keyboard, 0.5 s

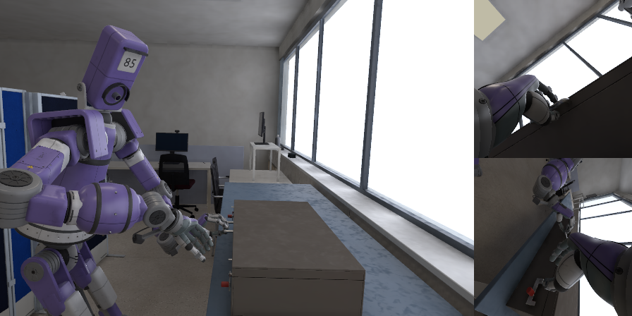R -89 388 862, 64 77 1, -1 0 100, 40, tips 15 20 124, 21 75 125, 4 74 125, -13 75 122. L -35 415 1132, 97 22 1, -22 97 -1, 5, tips 16 -40 123, 26 -61 126, 4 -58 126, -13 -62 123. Base. Camera 543, 0 12 99, 100 -3 0

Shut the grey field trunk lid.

L> z28 thumb -1 10 1 index -5 -8 0 middle 1 -12 0 ring 0 -9 0
